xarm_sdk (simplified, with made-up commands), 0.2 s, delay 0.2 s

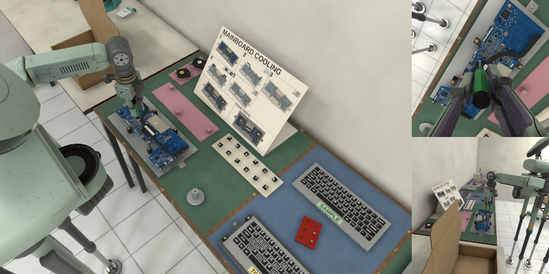R 504 218 150, 0 0 -100, 83 56 0, 20. Base. Camera 227 -494 974, 38 45 -81, 76 -65 0
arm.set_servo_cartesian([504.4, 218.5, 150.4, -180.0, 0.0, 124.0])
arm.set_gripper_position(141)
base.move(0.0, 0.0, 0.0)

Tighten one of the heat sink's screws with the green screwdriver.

arm.set_servo_cartesian([504.0, 218.0, 146.0, -180.0, -0.1, 117.0])
arm.set_gripper_position(0)
